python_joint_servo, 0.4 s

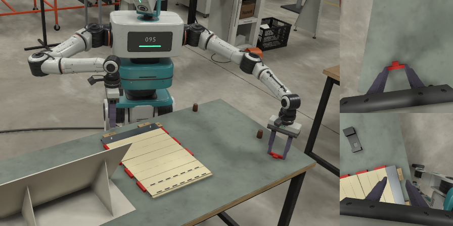R joints 75 51 -75 126 -96 98 -16, 358 -193 99, 0 0 -100, -100 2 0, 64. L joints 76 45 -80 38 84 -82 -52, 570 503 12, 0 0 -100, -71 -71 0, 56. Torso joints 393. Base. Camera 1817 -356 1006, -83 24 -50, 23 97 8
right.servo_j([1.303, 0.896, -1.304, 2.203, -1.672, 1.715, -0.276])
right.gripper.move(0.064)
left.servo_j([1.326, 0.779, -1.394, 0.655, 1.463, -1.435, -0.916])
left.gripper.move(0.056)
torso.move(0.393)
base.move(0.000, 0.000, 0.000)

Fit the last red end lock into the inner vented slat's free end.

right.servo_j([1.303, 0.897, -1.304, 2.204, -1.672, 1.714, -0.276])
left.servo_j([1.371, 0.807, -1.384, 0.721, 1.449, -1.495, -0.883])
left.gripper.move(0.050)
